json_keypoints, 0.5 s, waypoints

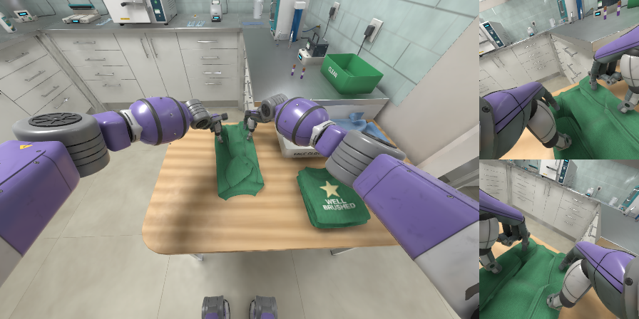R 696 -32 831, -5 23 -97, 98 19 0, 37, tips 15 11 124, 15 82 126, 6 44 75, -10 40 66. L 681 80 828, 2 -24 -97, -100 -9 0, 37, tips 14 -11 125, 15 -83 126, 7 -43 74, -10 -40 66. Base. Head 0 52. Camera 160 0 1311, 62 0 -78, 0 -100 0
{"right": {"points": [701.9, -60.2, 947.2, 668.2, -37.6, 830.8, 723.8, -26.5, 830.6], "thumb": [14.9, 11.4, 124.4], "index": [15.0, 82.3, 125.6], "middle": [5.7, 43.9, 74.7], "ring": [-10.0, 40.0, 66.1]}, "left": {"points": [678.2, 109.2, 944.3, 652.5, 77.9, 827.8, 708.8, 82.8, 827.8], "thumb": [14.5, -11.4, 124.6], "index": [15.0, -82.5, 125.7], "middle": [6.5, -43.4, 74.0], "ring": [-9.9, -39.9, 65.8]}, "base": [0.0, 0.0, 0.000], "head": [-0.002, 0.902]}

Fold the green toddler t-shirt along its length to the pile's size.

{"right": {"points": [699.9, -60.2, 938.9, 665.3, -37.7, 822.5, 722.6, -26.4, 822.3], "thumb": [15.1, 10.7, 124.4], "index": [15.0, 82.8, 125.6], "middle": [5.7, 43.8, 74.7], "ring": [-10.0, 40.0, 65.9]}, "left": {"points": [677.2, 109.2, 938.3, 650.9, 77.9, 821.8, 708.4, 82.9, 821.8], "thumb": [14.6, -11.0, 124.6], "index": [15.0, -83.8, 125.7], "middle": [6.4, -43.7, 73.8], "ring": [-9.9, -40.7, 65.4]}}
